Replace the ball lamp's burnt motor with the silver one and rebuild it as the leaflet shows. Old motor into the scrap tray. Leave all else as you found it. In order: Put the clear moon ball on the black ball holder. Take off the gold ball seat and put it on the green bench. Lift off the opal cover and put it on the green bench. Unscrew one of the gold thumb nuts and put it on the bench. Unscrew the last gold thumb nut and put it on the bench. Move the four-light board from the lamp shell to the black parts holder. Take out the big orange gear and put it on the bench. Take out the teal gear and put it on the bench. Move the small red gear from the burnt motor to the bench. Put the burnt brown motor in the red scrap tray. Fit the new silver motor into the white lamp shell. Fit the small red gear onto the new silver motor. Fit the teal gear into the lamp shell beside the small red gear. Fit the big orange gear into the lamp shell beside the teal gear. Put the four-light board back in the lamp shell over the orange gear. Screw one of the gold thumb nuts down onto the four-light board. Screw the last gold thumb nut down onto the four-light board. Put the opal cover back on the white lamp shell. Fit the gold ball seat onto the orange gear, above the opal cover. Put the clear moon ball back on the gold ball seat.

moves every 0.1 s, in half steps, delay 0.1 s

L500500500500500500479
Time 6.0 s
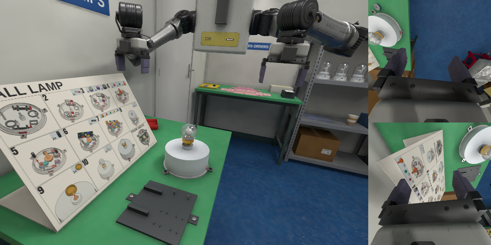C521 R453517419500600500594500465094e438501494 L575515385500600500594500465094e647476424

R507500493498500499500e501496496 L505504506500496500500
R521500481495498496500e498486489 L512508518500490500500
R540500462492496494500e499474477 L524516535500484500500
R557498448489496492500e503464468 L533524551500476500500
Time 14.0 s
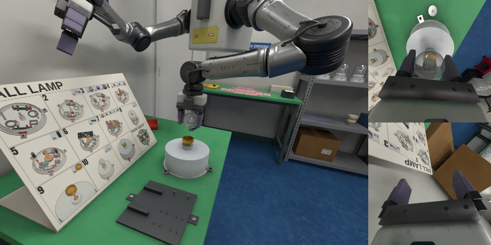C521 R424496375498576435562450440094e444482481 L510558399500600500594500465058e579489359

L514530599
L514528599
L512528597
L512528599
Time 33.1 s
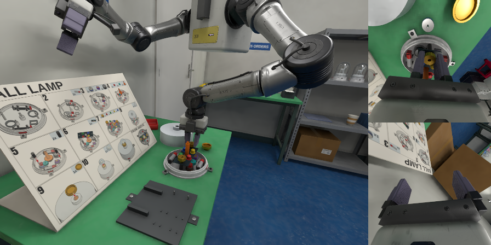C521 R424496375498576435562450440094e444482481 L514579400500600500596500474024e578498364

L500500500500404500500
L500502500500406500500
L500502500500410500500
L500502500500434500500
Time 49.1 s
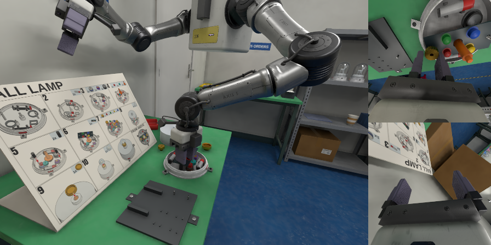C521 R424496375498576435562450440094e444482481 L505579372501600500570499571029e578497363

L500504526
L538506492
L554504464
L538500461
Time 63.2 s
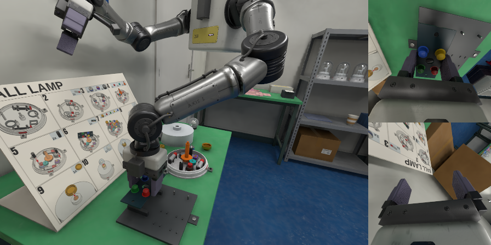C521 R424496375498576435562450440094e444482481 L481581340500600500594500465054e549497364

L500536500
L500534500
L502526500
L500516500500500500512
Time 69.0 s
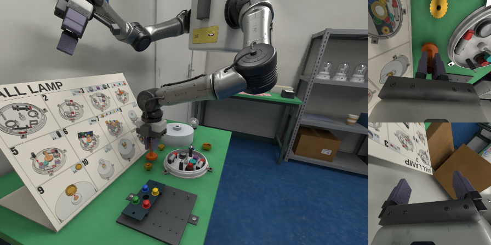C521 R424496375498576435562450440094e444482481 L476582391500600500594500465014e548505369

L500508498500500500511
L500502500
hold
hold
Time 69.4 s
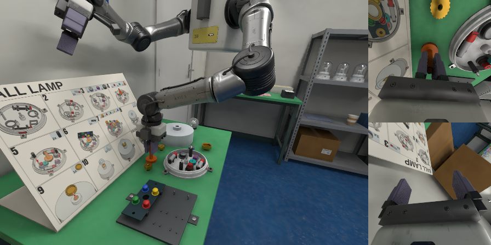C521 R424496375498576435562450440094e444482481 L476584391500600500594500465014e548506369

hold
hold
hold
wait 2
L500486500
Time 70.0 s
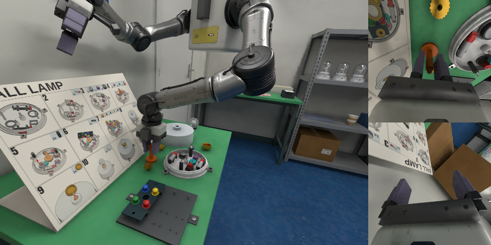C521 R424496375498576435562450440094e444482481 L476584391500600500594500465025e548506369

L500470500
L500452500
L504442498500500500505
L526440494500506500500
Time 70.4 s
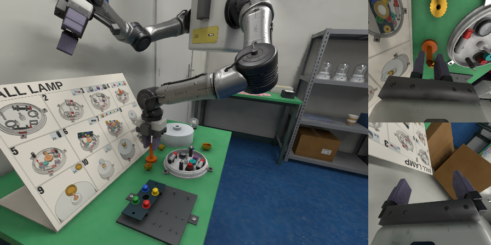C521 R424496375498576435562450440094e444482481 L476579391500600500594500465025e549504368

L551450489500510498500
L573478483500514498500e560464472
L581506481502514500500
L583520481502514500500
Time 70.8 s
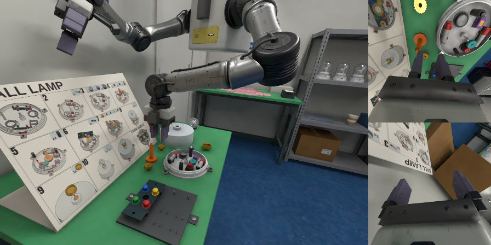C521 R424496375498576435562450440094e444482481 L485569388500600500591500459030e558497362

L585522483500514500500
L585522483500514500500
L581524481500514500500
L569536484500514500500
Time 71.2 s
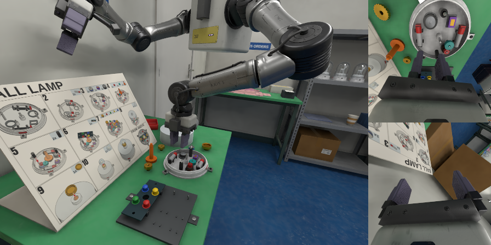C521 R424496375498576435562450440094e444482481 L503573384500600500586500450030e573492360

L551548489500512500500
L528548496500508500500
L508538497
L498526500
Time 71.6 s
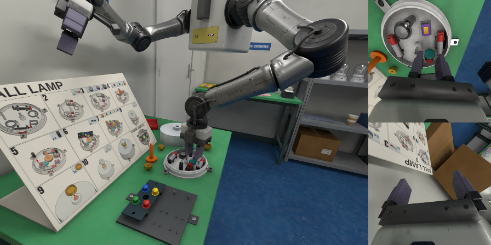C521 R424496375498576435562450440094e444482481 L515582382500600500582500442030e580491360

L498520500
L500514500
L500510500500500500490
L500506500
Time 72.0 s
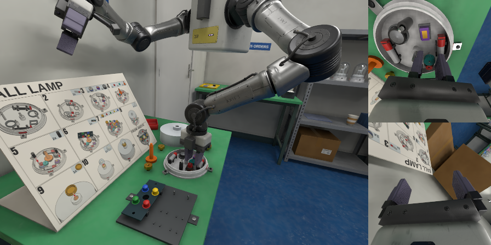C521 R424496375498576435562450440094e444482481 L515587382500600500582500442030e579493361

L500504500
hold
hold
hold
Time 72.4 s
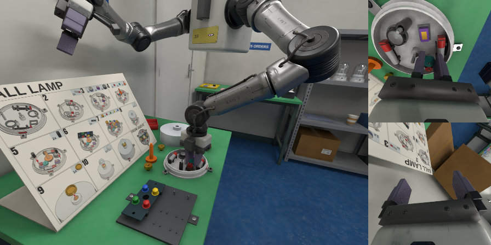C521 R424496375498576435562450440094e444482481 L515588382500600500581500442023e578494362

hold
L500492500
L500482500
L498468500e501478490
L500462496
L507460480
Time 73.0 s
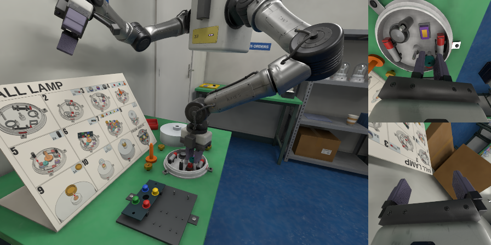C521 R424496375498576435562450440094e444482481 L515584382500600500582500442023e579492361

L517466459
L524492442
L526522432
L526536432
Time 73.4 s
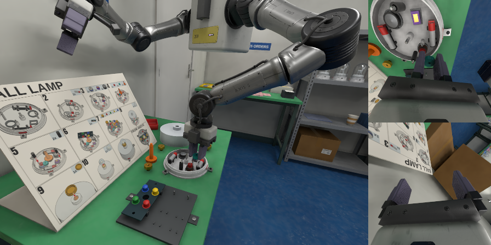C521 R424496375498576435562450440094e444482481 L518578374500600500581500442023e583485359

L526538434
L520542445
L514546461
L507538480
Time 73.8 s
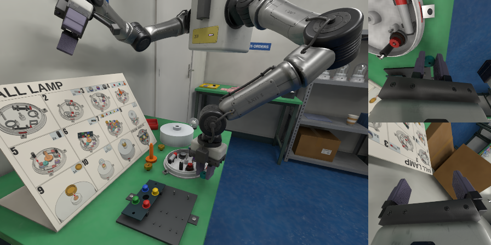C521 R424496375498576435562450440094e444482481 L523586360500600501582501442023e584486359

L504528494
L500516500
L500510500500500498507
hold
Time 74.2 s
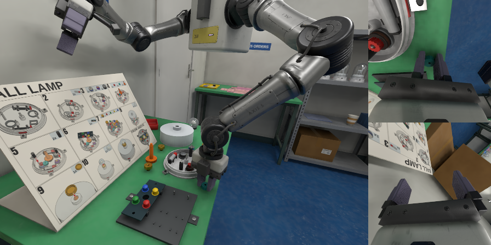C521 R424496375498576435562450440094e444482481 L524593358500600501582501442023e582489360

L500500500
hold
hold
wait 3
L498484500
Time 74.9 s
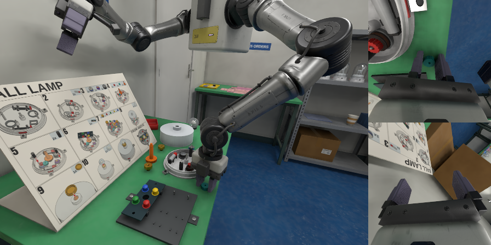C521 R424496375498576435562450440094e444482481 L524593358501600501582500442030e582490360

L498470502498496502492
L493460508498480502500
L487458519500464500500
L476458534502450500500
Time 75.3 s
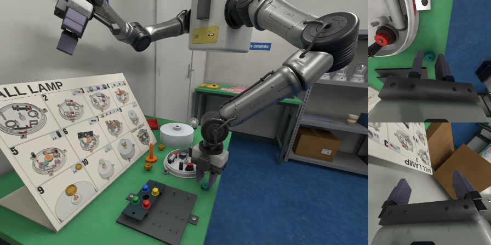C521 R424496375498576435562450440094e444482481 L523588359500600500585500447030e584487359

L469460542500442500500
L467462548500440500500e490498497
L467466548500442500500
L471490542502446500500
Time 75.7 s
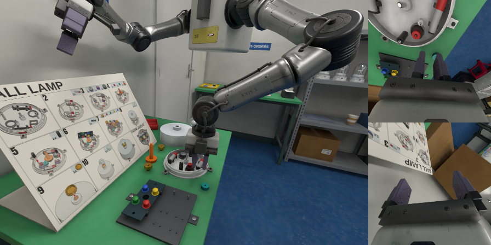C521 R424496375498576435562450440094e444482481 L518580366500600500598500479022e584486359

L474516536502454500500
L483534523500472500500
L495538508
L500532500
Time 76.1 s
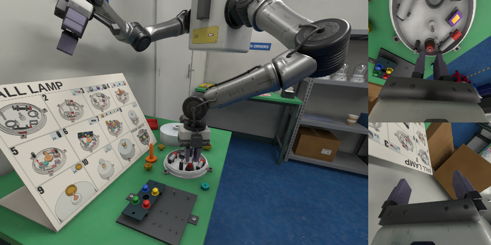C521 R424496375498576435562450440094e444482481 L512581374500600500599500517022e580491360

L502524500
L500516500
L500512500
L500508500
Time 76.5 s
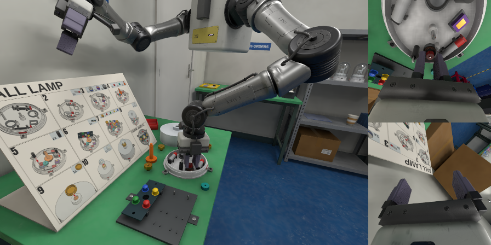C521 R424496375498576435562450440094e444482481 L512586375500600500599500517022e579494362

L500506500500500500479
hold
L500502500
hold
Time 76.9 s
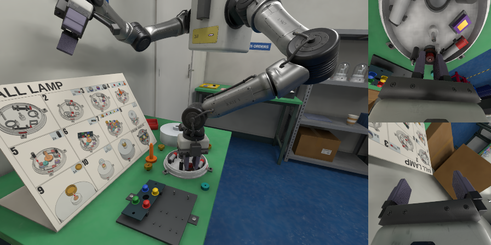C521 R424496375498576435562450440094e444482481 L512588375500600500599500517022e578495362

hold
hold
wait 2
L500490500
L500478500
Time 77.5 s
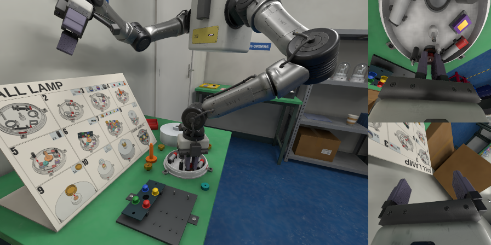C521 R424496375498576435562450440094e444482481 L512588375500600500599500517013e578495362

L500462498
L500456498
L500470498
L500490502
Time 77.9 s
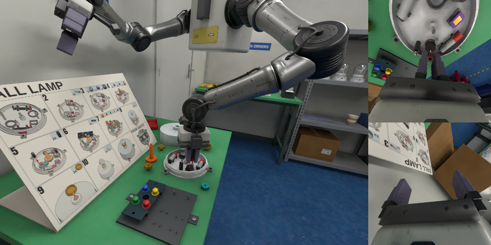C521 R424496375498576435562450440094e444482481 L512580374499600500599501517013e580491361

hold
hold
hold
L513502513
L526506526
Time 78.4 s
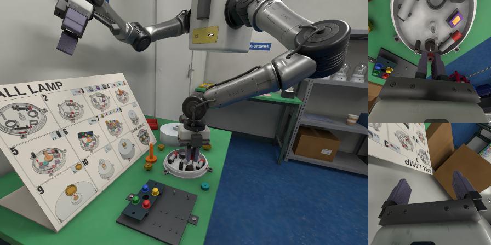C521 R424496375498576435562450440094e444482481 L512579374500600500599500517013e580491360

L541510541
L549512553
L558514562e524496504
L562514566
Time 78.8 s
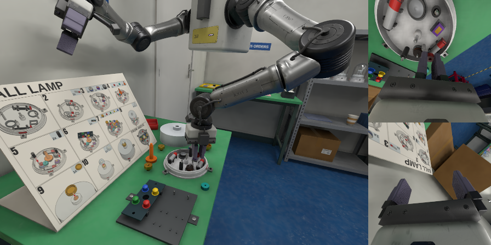C521 R424496375498576435562450440094e444482481 L520581383500600500599500517013e585491361

L562514566
L562518564502500498500
L549530551
L532540534
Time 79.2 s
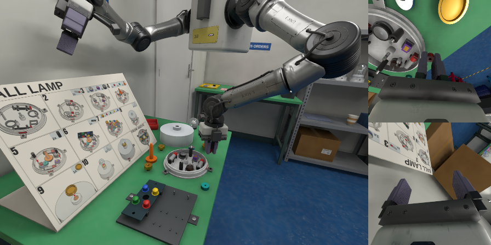C521 R424496375498576435562450440094e444482481 L533585397500600500599500517013e591491363

L515538517
L504528506
L500516500
L500510500500500500510
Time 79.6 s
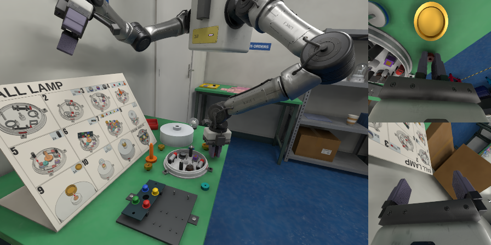C521 R424496375498576435562450440094e444482481 L537592401500600500599500517013e591496366

L500504500500500500508
hold
hold
hold
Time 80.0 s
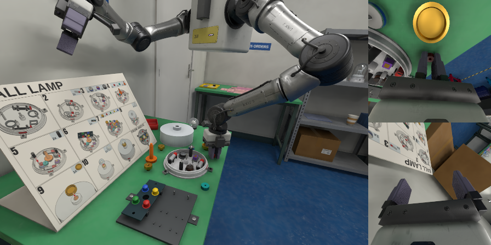C521 R424496375498576435562450440094e444482481 L537593401500600501599500517013e591496366

hold
hold
L500498500
hold
hold
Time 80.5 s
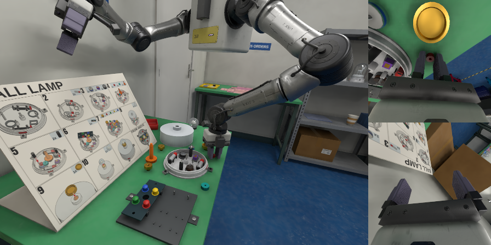C521 R424496375498576435562450440094e444482481 L537593401500600500599500517021e591496366

hold
L500486500
L498470496498502500492
L487454485498508500500
L472448472500516500500
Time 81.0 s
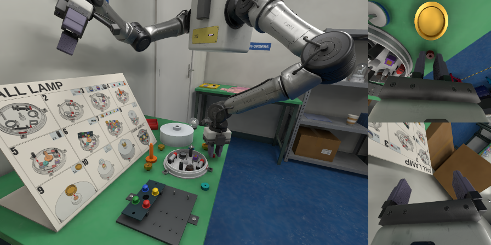C521 R424496375498576435562450440094e444482481 L537590401500600500599500517021e592494365

L457454459500520500500
L449466449500522500500
L446472445500522500500e473480484
L446472445500522500500
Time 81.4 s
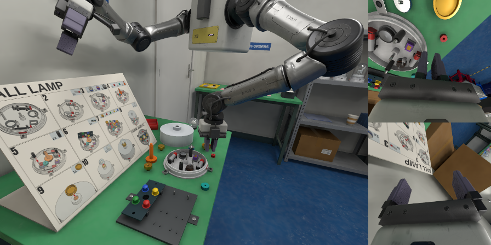C521 R424496375498576435562450440094e444482481 L529580393500600500600500503013e590489362

L446470443500522500500
L446478445500522500500
L449504449500522500500
L455534455500520500500
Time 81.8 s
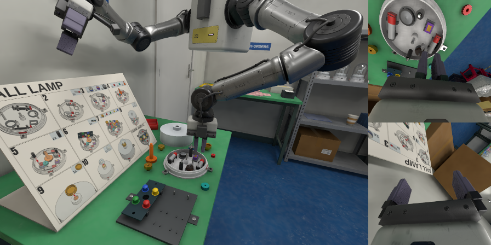C521 R424496375498576435562450440094e444482481 L518575381500600500599500487013e584486359

L472546474500512500500
L492542493
L502534500
L502524500
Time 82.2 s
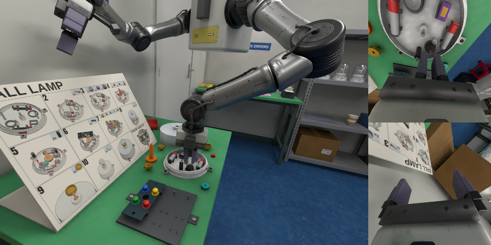C521 R424496375498576435562450440094e444482481 L511582375500600500597500477013e578491360

L500516500
L500512502
L500510500
L500506500500500500487
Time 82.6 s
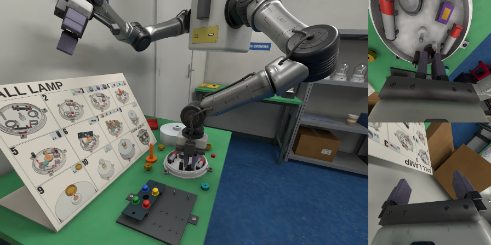C521 R424496375498576435562450440094e444482481 L511587375500600500597500477013e577494361

L500502500
L500502500
hold
hold
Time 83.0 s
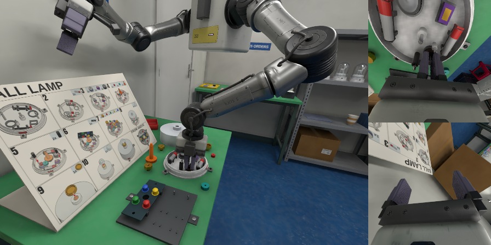C521 R424496375498576435562450440094e444482481 L511588375500600500597500477004e577494362

hold
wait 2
L500494500
L500488500
L500480500
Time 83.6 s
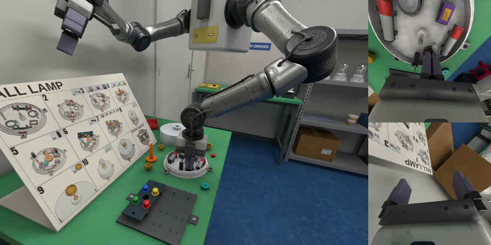C521 R424496375498576435562450440094e444482481 L511587375500600500597500477002e577494362

L500470498
L500462498
L498456504
L487448521
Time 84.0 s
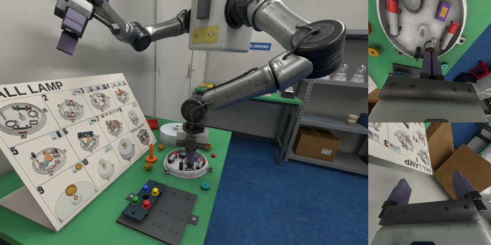C521 R424496375498576435562450440094e444482481 L511581375500600500597500477002e578491360

L473446542e486490493
L460466567e466510498
L453488581
L450500589
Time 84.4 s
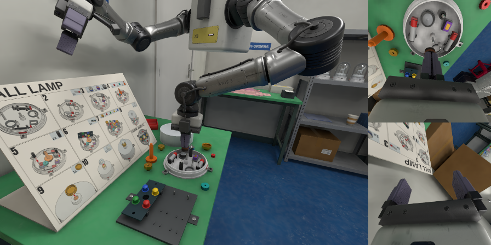C521 R424496375498576435562450440094e444482481 L505572385500600500597500477002e576490359

L446498590
L448498588
L448498588
L448500588e428542533
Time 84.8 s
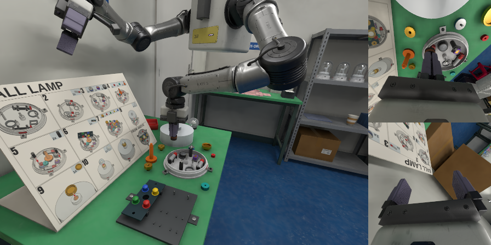C521 R424496375498576435562450440094e444482481 L495571402500600500597500477002e563500364

L448500590e426538537
L448498588e427538543
L450498589e427538547
L450498589e427534551
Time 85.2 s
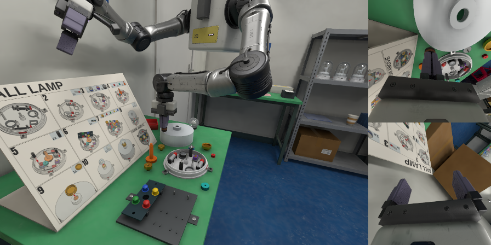C521 R424496375498576435562450440094e444482481 L483571423500600500597500477002e547509372

L448498588
L447498586
L448500588
L449498587e432518566
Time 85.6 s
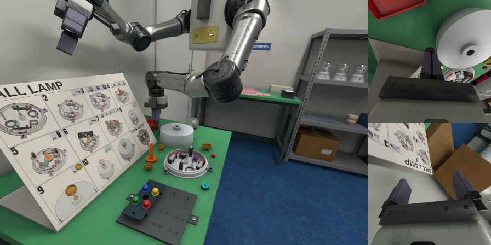C521 R424496375498576435562450440094e444482481 L472571442501600500597499477002e532516384

L450498589e432512568
L448498588e435510572
L451502585e443510574
L462514567e460508563
